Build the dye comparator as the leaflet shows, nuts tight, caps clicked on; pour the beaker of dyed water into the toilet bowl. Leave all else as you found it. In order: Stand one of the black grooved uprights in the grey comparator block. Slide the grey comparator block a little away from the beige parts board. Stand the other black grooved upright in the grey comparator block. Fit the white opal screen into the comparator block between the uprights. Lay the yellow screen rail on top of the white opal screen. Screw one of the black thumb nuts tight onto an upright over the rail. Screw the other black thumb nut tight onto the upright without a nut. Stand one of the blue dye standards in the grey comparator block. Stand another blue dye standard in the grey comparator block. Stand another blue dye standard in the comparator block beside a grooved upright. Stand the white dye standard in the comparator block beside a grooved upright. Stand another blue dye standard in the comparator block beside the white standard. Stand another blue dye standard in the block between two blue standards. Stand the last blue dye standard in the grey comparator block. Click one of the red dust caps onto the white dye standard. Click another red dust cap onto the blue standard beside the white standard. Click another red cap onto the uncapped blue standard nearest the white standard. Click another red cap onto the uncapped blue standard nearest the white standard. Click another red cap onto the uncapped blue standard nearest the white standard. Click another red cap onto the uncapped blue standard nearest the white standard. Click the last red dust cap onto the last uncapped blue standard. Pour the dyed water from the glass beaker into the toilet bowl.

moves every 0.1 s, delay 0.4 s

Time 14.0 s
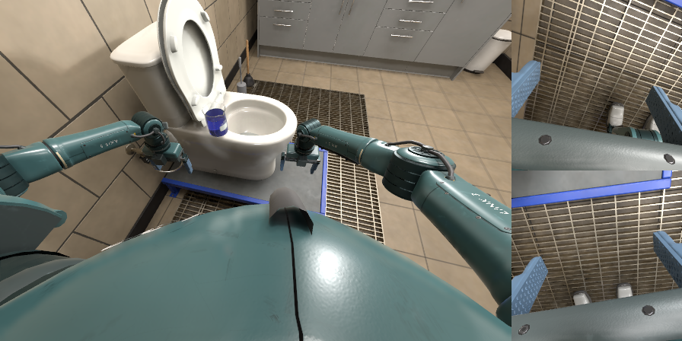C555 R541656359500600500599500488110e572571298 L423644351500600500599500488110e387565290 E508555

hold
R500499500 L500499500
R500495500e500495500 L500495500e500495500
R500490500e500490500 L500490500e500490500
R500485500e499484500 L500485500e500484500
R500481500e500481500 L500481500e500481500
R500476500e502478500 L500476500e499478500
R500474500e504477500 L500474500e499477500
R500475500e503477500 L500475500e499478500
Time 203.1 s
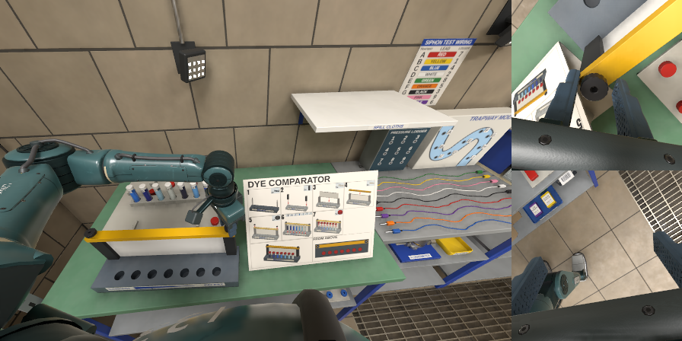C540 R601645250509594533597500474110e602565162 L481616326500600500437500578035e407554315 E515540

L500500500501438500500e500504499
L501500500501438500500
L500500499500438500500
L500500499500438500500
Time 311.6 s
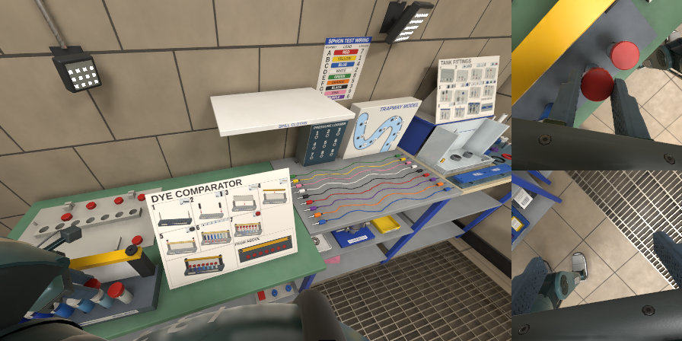C540 R601645250509594533597500474110e602565162 L401625292516597518572500431031e373525227 E515540

L498512498
L499510500
L500509500
L500508500
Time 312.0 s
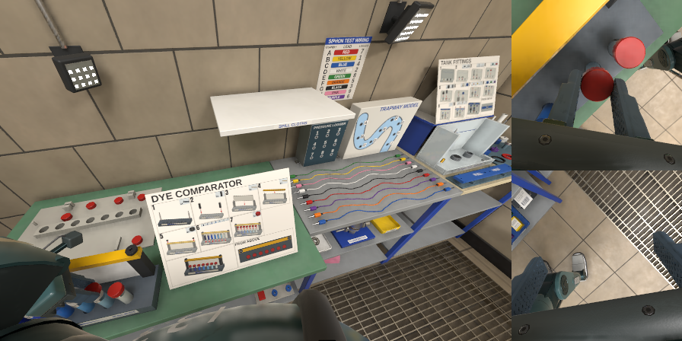C540 R601645250509594533597500474110e602565162 L400629291516597518573500432031e373526228 E515540

L500508500
L500510499
L499510499
hold
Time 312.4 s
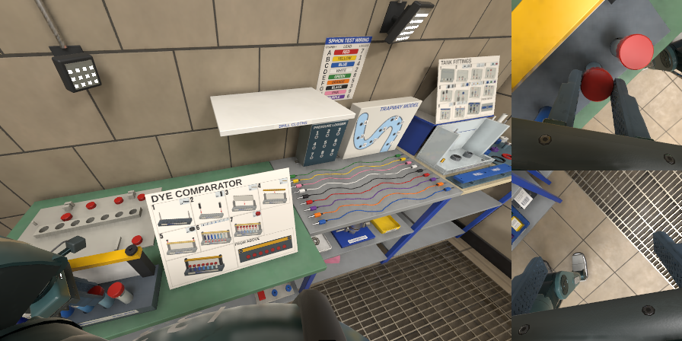C540 R601645250509594533597500474110e602565162 L400633291516597518574501432031e372528230 E515540

hold
hold
L500501500
L500495500
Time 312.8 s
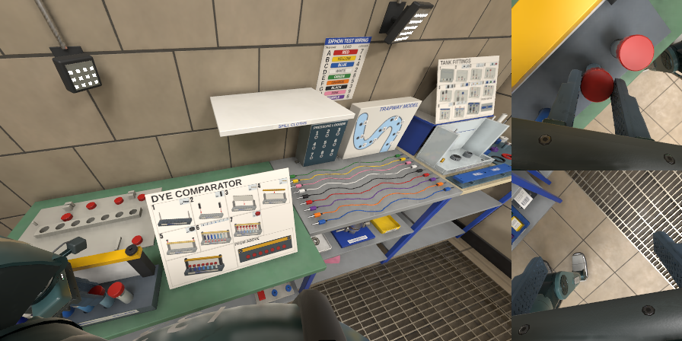C540 R601646250509594533597500474110e602565162 L400634291516597519573501432031e371528231 E515540

L500494501
L501495500
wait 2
L500503500
L500505500500500499510
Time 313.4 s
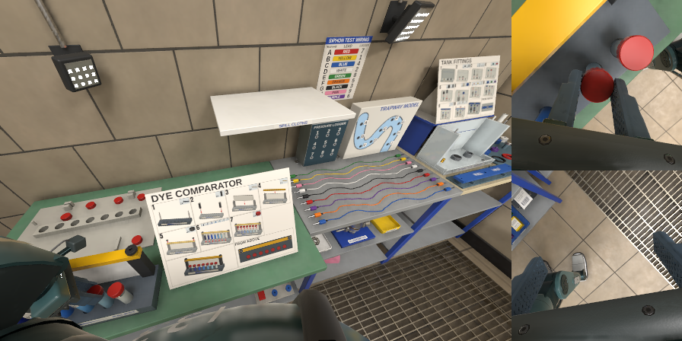C540 R601645250509594533597500474110e602565162 L400632291516597518574500432031e372527230 E515540

L500504500500500500507
hold
L500500500500500500500
L500498500
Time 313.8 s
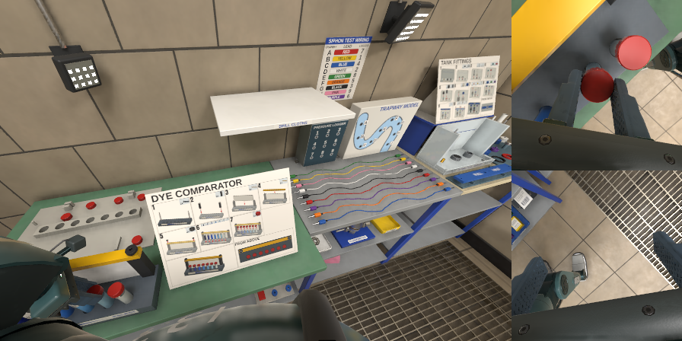C540 R601645250509594533597500474110e602565162 L400632291516597518574500432031e372528230 E515540

L500485501e504496489
L499469501500499500500e509490479
L499455502500498500500e512483472
L496450505500497500508e513484475
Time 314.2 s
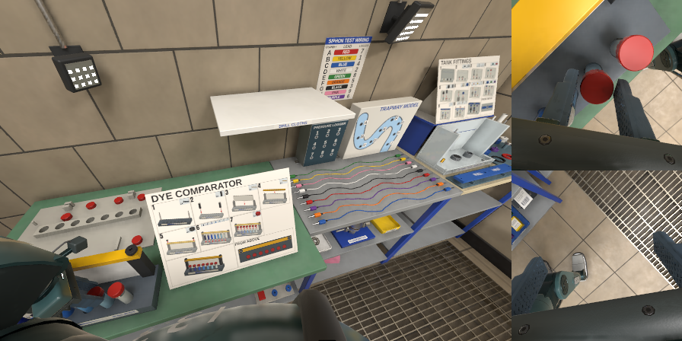C540 R601645250509594533597500474110e602565162 L400633291516597518574500432038e372528231 E515540

L490452513499493501500e509489484
L485461522498488501500
L485481536497480501500
L488502546497474502500
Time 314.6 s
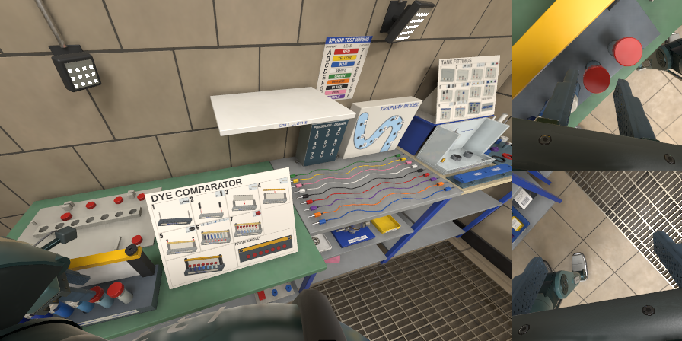C540 R601645250509594533597500474110e602565162 L400622291516597518575500433038e375524223 E515540

L493516552497473502500
L498521551497473502500
L502524548497473501500
L503527546496473501500
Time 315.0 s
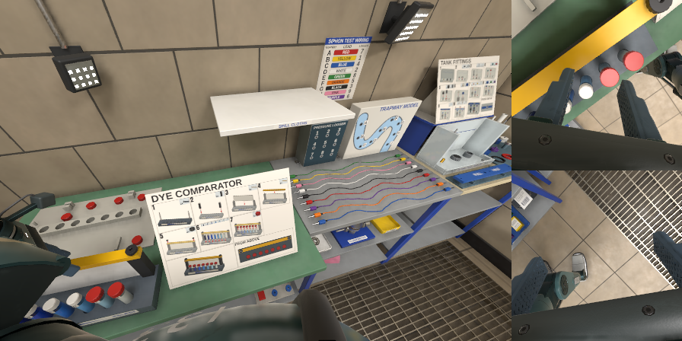C540 R601645250509594533597500474110e602565162 L395606300512598519585500447046e375521223 E515540

L503533543497473501500
L503538537497472501500
L502544528497471500500
L501547521497471500500
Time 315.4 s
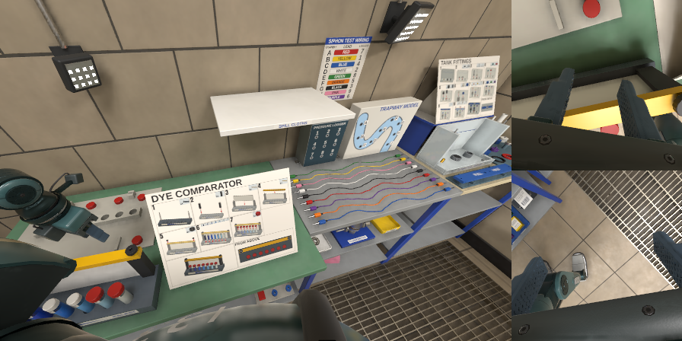C540 R601645250509594533597500474110e602565162 L394614320503599516599499483046e369529247 E515540

L501547513497474500500
L501541506497479499500
L500526501499487499500
hold
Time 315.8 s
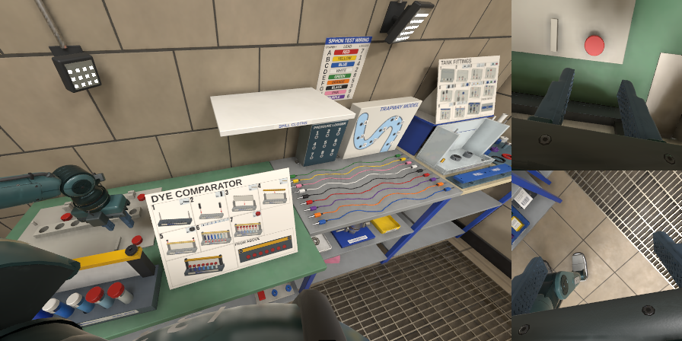C540 R601645250509594533597500474110e602565162 L395629336498599511597499523046e371540269 E515540

hold
hold
L496509500500501501500
L493518500
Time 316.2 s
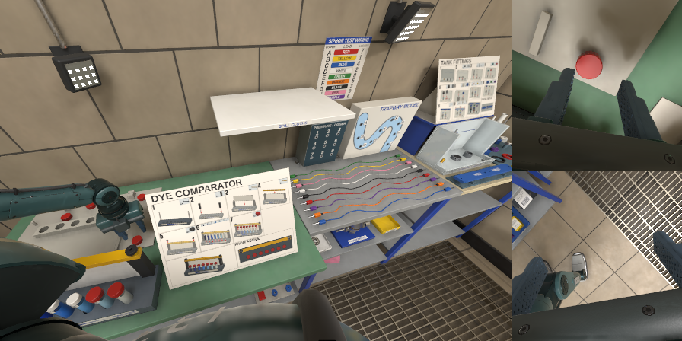C540 R601645250509594533597500474110e602565162 L395646340497600506586499552046e375548279 E515540

L493520499
L497516499
L499514499
L500512500
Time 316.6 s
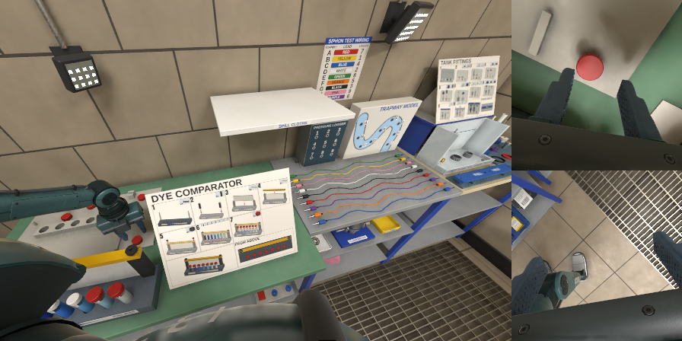C540 R601645250509594533597500474110e602565162 L395647340496600507586500552046e375549279 E515540

L500507500
hold
hold
L500500500500500500460
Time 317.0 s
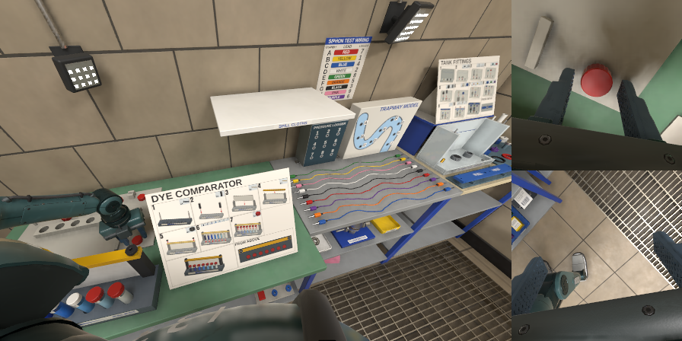C540 R601645250509594533597500474110e602565162 L393655339496600506586500552046e376552282 E515540

L500500500499500500460
L500500500499500500460
L500500501500500500467
hold
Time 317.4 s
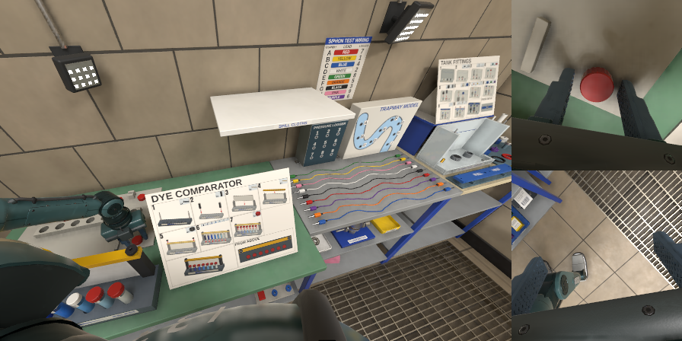C540 R601645250509594533597500474110e602565162 L393656339496600506586500551045e377552282 E515540

L500500500
hold
hold
L500482499
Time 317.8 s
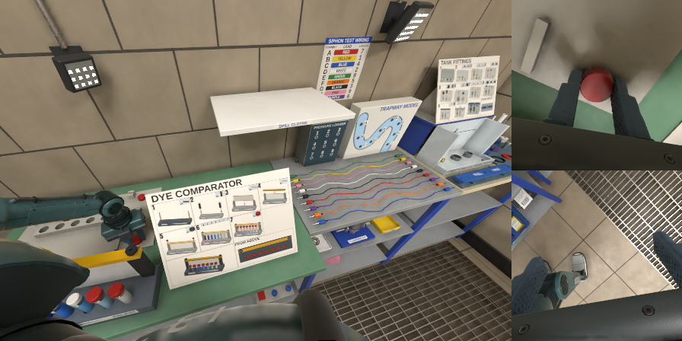C540 R601645250509594533597500474110e602565162 L393656339496600506586500552031e377553283 E515540

L500463499
L500449498500501500500
L501446495500502500500
L500445490500504500500
L500445486499506500500
L501446480499508499500e491483466
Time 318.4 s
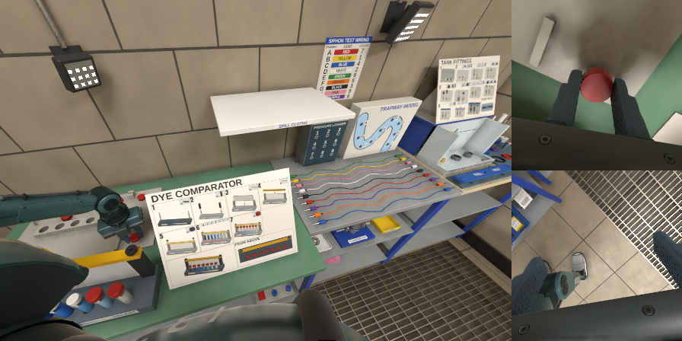C540 R601645250509594533597500474110e602565162 L393649339496600506586500551031e375549279 E515540

L502450474499509499500
L502456467500512499500
L501461460500515500500
L500470453499518499500
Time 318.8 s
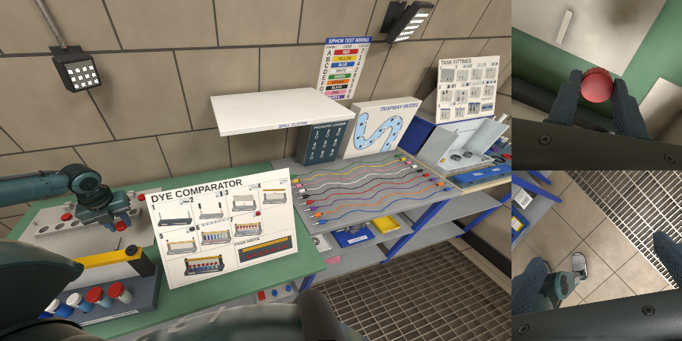C540 R601645250509594533597500474110e602565162 L393626335496600507588501547031e371539269 E515540

L498481448499520499500
L495500448499520499500e510484448
L492517451499520499500e511488454
L491532457500519499500e511492469
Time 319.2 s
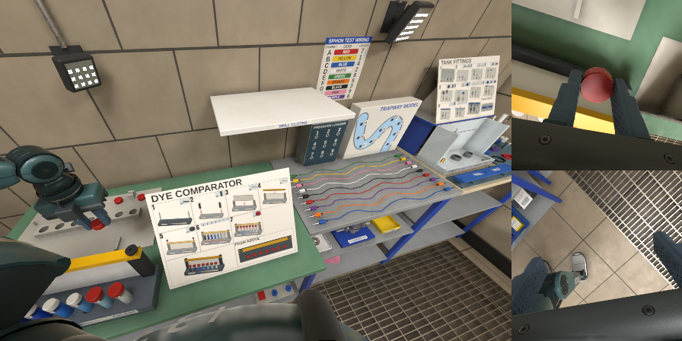C540 R601645250509594533597500474110e602565162 L394607322497600508595500531031e369532251 E515540

L491540464500517500500e507494482
L493543475500515500500e501500498
L496539486500513500500e496503508
L498525494500508500500e496504509
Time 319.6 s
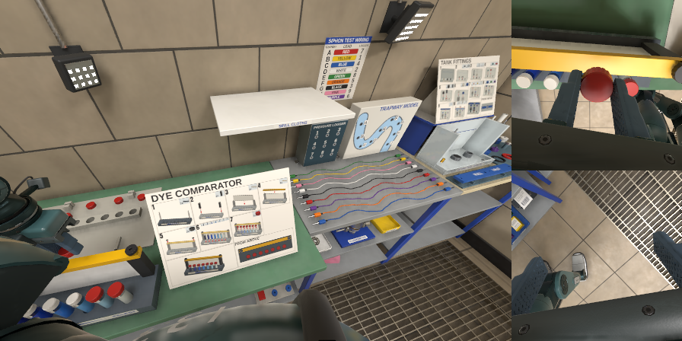C540 R601645250509594533597500474110e602565162 L392606301500600507600500503031e372525230 E515540

L500510498
hold
hold
L499505499
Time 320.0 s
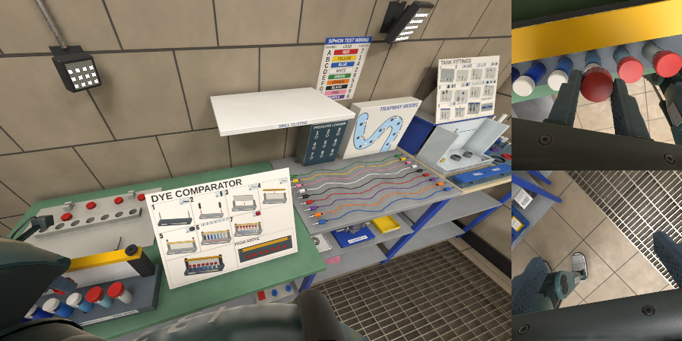C540 R601645250509594533597500474110e602565162 L389622290502600507598500481031e373524227 E515540

L498511497
L499514496
L500513497
L500512498
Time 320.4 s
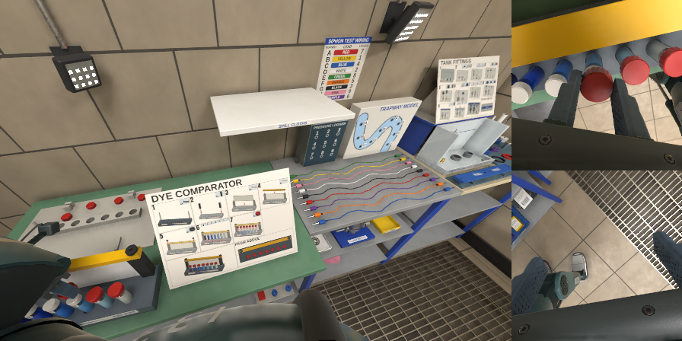C540 R601645250509594533597500474110e602565162 L389625290502600507598500478031e373525228 E515540

L499511499
L499511499
L500509501
L500508500
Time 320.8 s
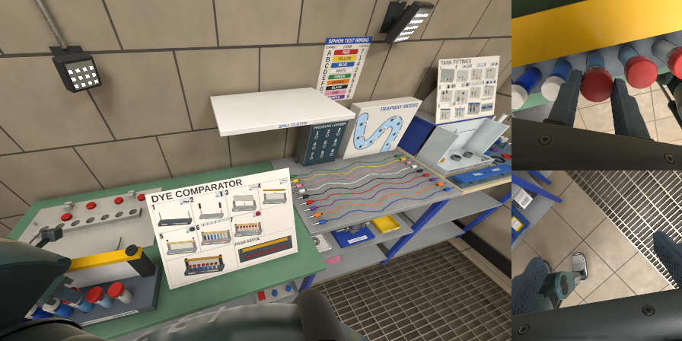C540 R601645250509594533597500474110e602565162 L388630288502600507598500478031e372526230 E515540

L499510500
L499510500
hold
hold
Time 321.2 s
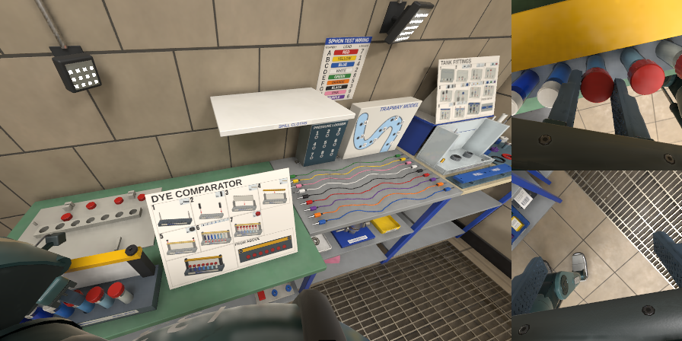C540 R601646250509594533597500474110e602565162 L388633288502600508598500478031e371527232 E515540

hold
L500501500e500502497
L500495501
L500494501
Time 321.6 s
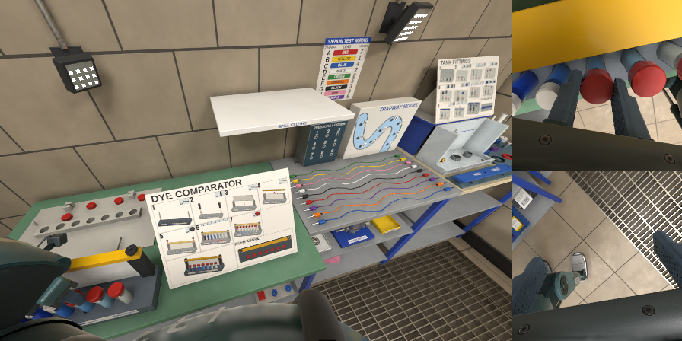C540 R601646250509594533597500474110e602565163 L388634289501600508598500479031e371528233 E515540

L500495500
hold
hold
L500503500
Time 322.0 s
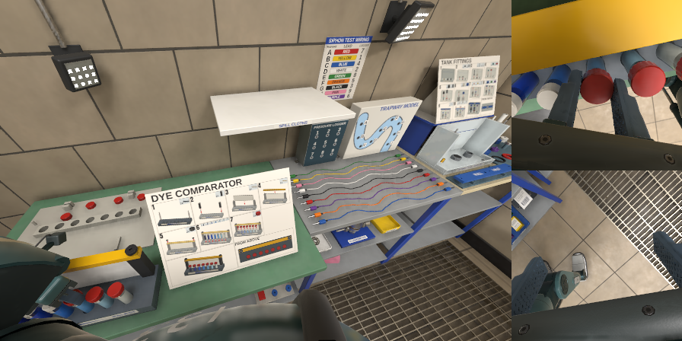C540 R601645250509594533597500474110e603565162 L388633288502600507598500478031e372528232 E515540

L500505500500500500510
L500504500500500500507
hold
hold
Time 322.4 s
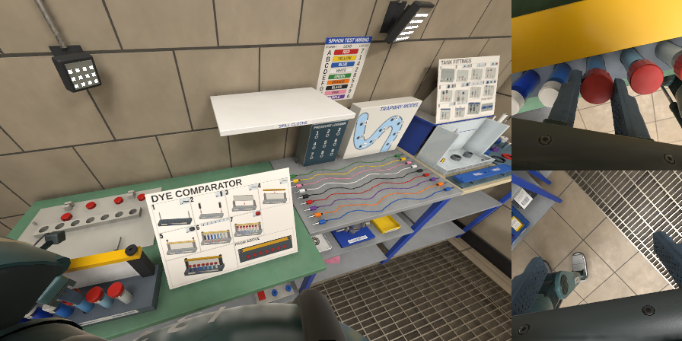C540 R601645250509594533597500474110e602565162 L388632288502600507598500478031e372527231 E515540

L500498500
L500483501
L500467502500499500500e507488480
L498454507501498500500e510487476
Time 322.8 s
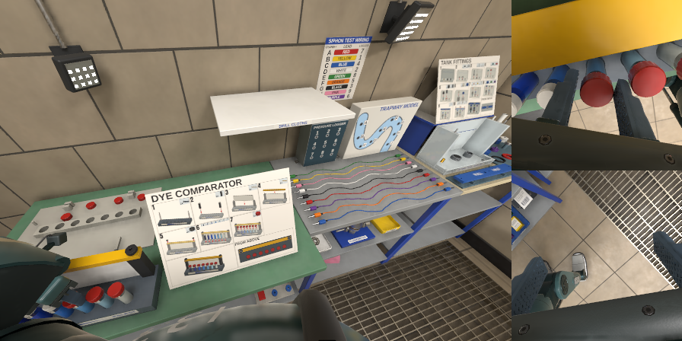C540 R601645250509594533597500474110e602565162 L388634288502600507598500478038e371528232 E515540

L496450515502497500508e509491480
L491455527503496499500e503498493
L488465539504494499500e496505508
L485479550505491499500
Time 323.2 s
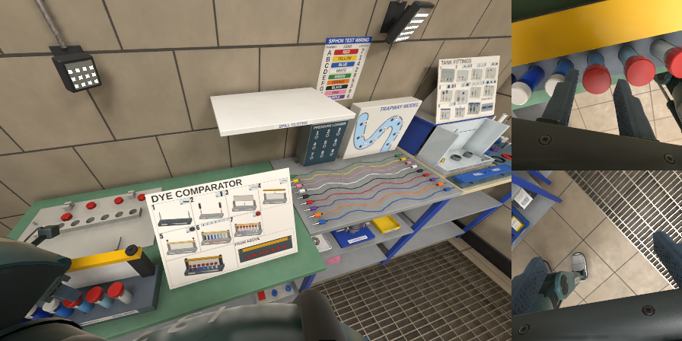C540 R601645250509594533597500474110e603565162 L388627289501600507598500479038e373525228 E515540

L485492556506490499500
L487500559507489500500
L489505558507490500500
L491509558507490500500
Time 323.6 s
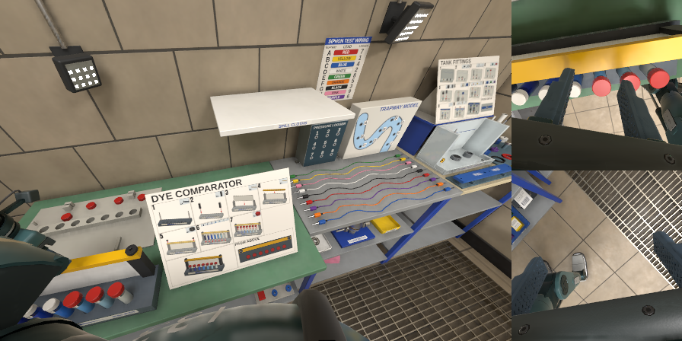C540 R601645250509594533597500474110e602565162 L384607301501599512599500486046e374523225 E515540

L492511559508489501500
L494513559508489502500
L495513558508490502500
L495514557507490502500
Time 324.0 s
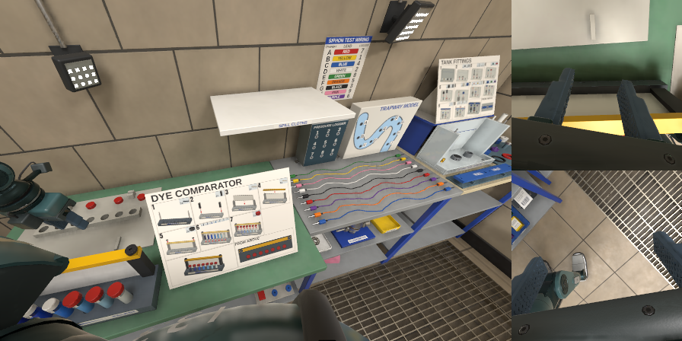C540 R601645250509594533597500474110e602565162 L379607325500598521600499501046e370529241 E515540

L495515557507490502500
L495516557507490502500
L495517556508490502500
L495522554508489503500e520520545
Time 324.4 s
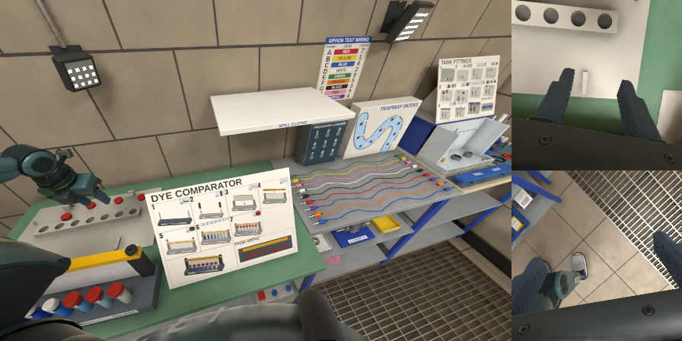C540 R601645250509594533597500474110e602565162 L377612346496595530599500514046e369536260 E515540

L496528551508488504500e524520543
L496536543508488504500e526523539
L496543532508488504500e527525534
L496547520507489504500
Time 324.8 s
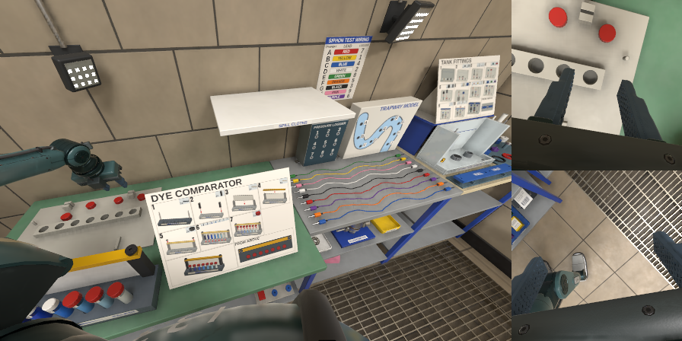C540 R601645250509594533597500474110e602565162 L375619372489592538595499530046e374544278 E515540

L497543511506492504500
L498528504504495503500
hold
hold
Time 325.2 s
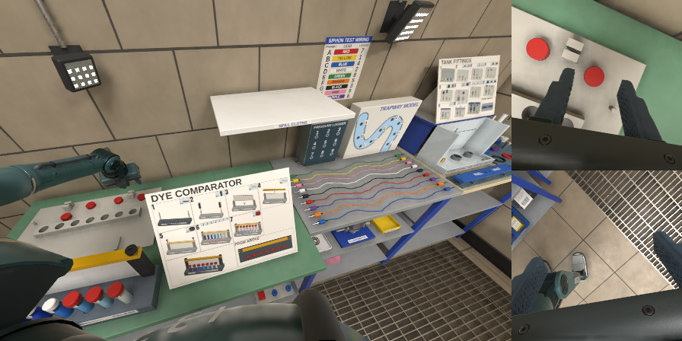C540 R601645250509594533597500474110e602565162 L373635388477587544589499547046e385554295 E515540

hold
hold
hold
L501510499
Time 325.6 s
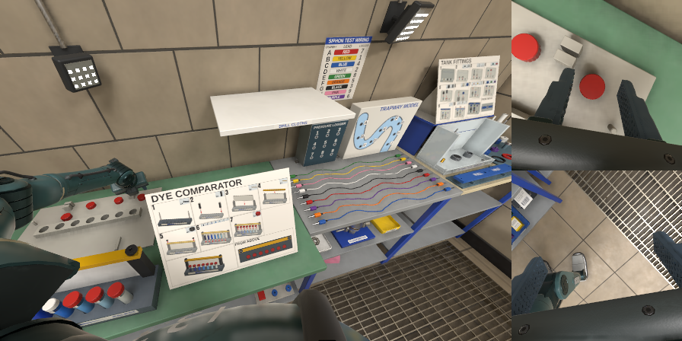C540 R601645250509594533597500474110e602565162 L373645390472584546585500552046e391561300 E515540

L501519499
L502522499500501500500
L501517500
L500513500
L500511500
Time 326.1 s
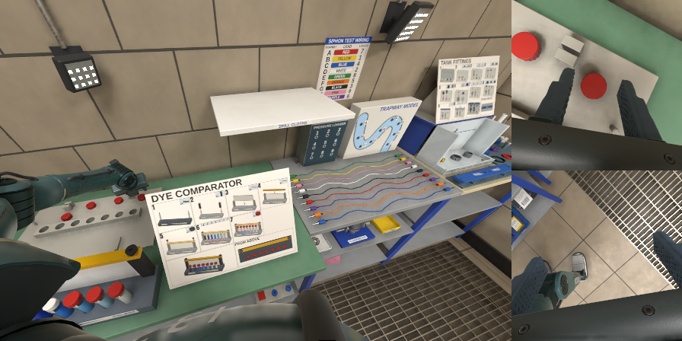C540 R601645250509594533597500474110e602565162 L373647390472584546585500552046e391562300 E515540

L500507500
hold
hold
L500500500500500500460
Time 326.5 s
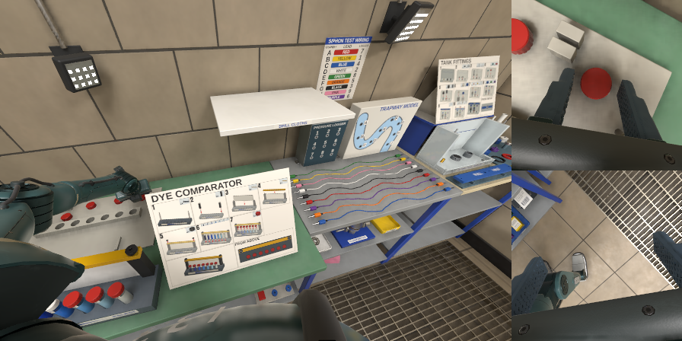C540 R601645250509594533597500474110e602565162 L373654390472584547586500551046e395566302 E515540

L500500500500500500460
L500500500500500500460
L500500500500500500464
hold
hold
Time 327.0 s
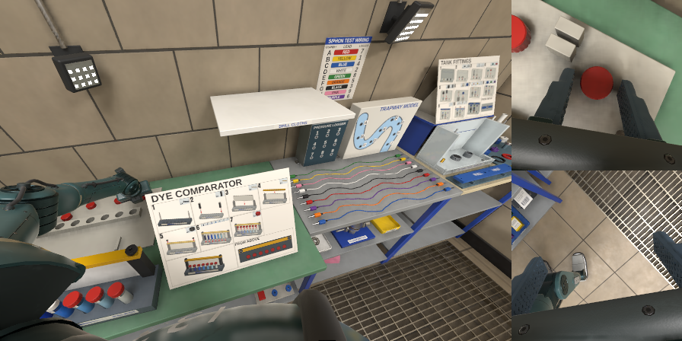C540 R601645250509594533597500474110e602565162 L373656390472584547586500551046e396568302 E515540

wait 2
L500483498
L500465496
L501452491500503500500
L504451483500506500500
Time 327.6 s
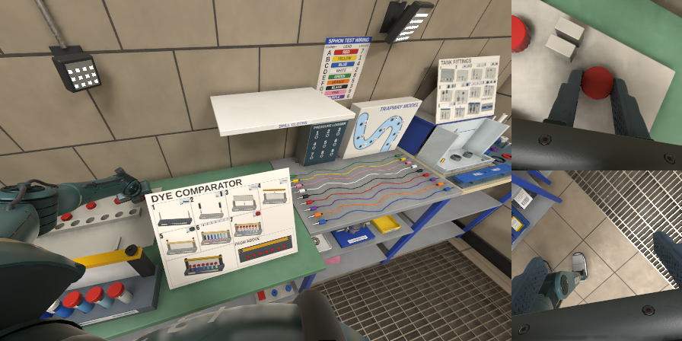C540 R601645250509594533597500474110e602565162 L373656390472584547586500551031e396568302 E515540

L505454473500508499500
L507460464500511499500
L509468456499514499500
L511476451499516499500
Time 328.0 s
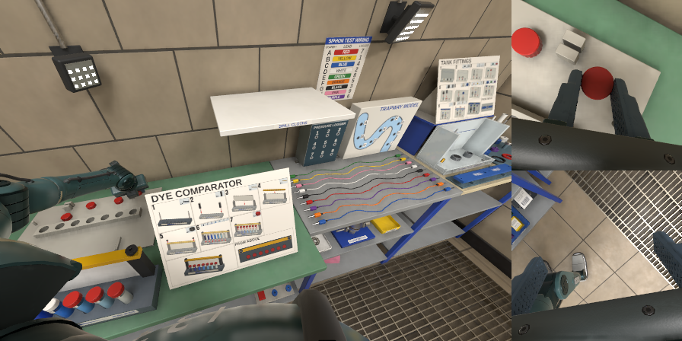C540 R601645250509594533597500474110e602565162 L373644388473584547587500550031e388560298 E515540

L511483448499516499500
L511486446500517499500e486474450
L511488445500517499500e491476450
L510488445500517499500e495475449
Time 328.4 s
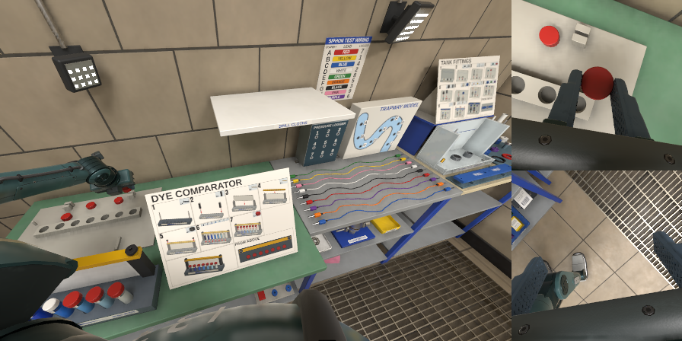C540 R601645250509594533597500474110e602565162 L376626374480584551593500536031e375547281 E515540

L509488445499517499500
L507488445499518499500
L505489446499518499500
L503489448500517500500e511471459
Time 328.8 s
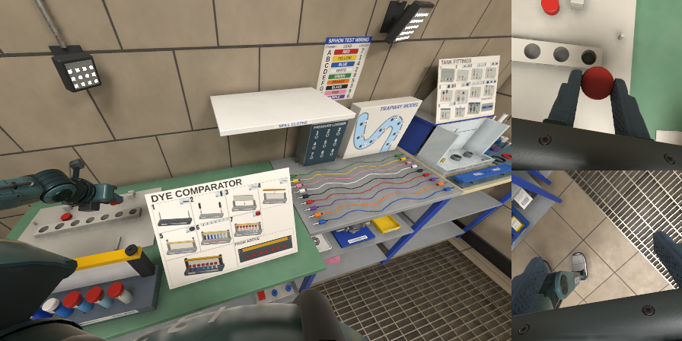C540 R601645250509594533597500474110e602565162 L380619353493584554599500514031e369536260 E515540

L499491451500515500500e512489452
L497492453500515500500e513506444
L495493452500516499500
L493494449500517499500
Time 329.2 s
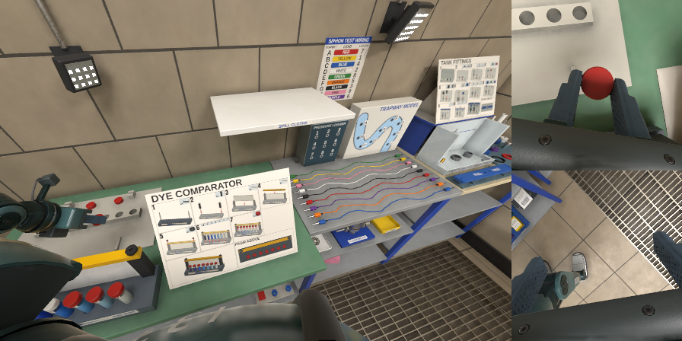C540 R601645250509594533597500474110e602565162 L383615330506584554599500489031e371523242 E515540

L491501448500518499500
L491513450500521499500e518524463
L492525458500522499500e507516485
L495535473500520500500e494509507
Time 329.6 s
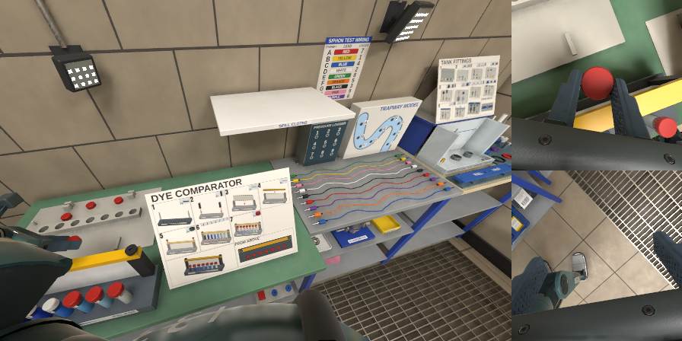C540 R601645250509594533597500474110e602565162 L382611310517584551595501468031e376523220 E515540

L498533487500514500500e489505515
L499519496500507501500e493502510
hold
hold
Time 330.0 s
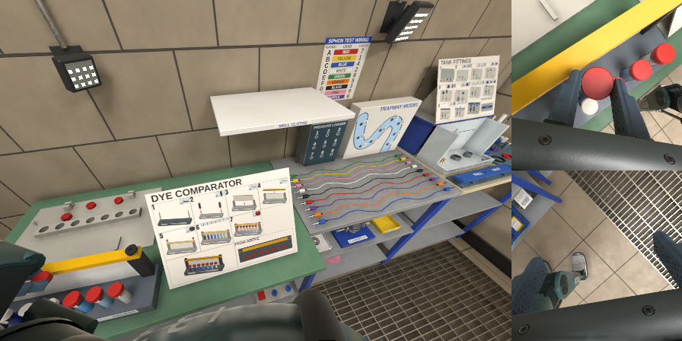C540 R601645250509594533597500474110e602565162 L379615290532584545582500443031e383532204 E515540

hold
L497506498499500500500
L496511496
L496514496499500500500
